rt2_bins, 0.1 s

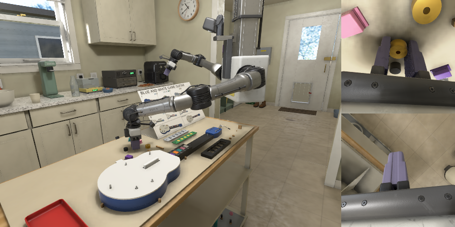R 480 -361 337, 52 2 -85, 10 -99 4, 0. L 689 324 26, 0 0 -100, -26 96 -1, 26. Base. Camera 568 1211 436, -7 -96 -27, -100 8 -3

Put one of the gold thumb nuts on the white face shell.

0 128 128 128 128 128 128 255 128 128 129 128 128 128 255 128 128 128
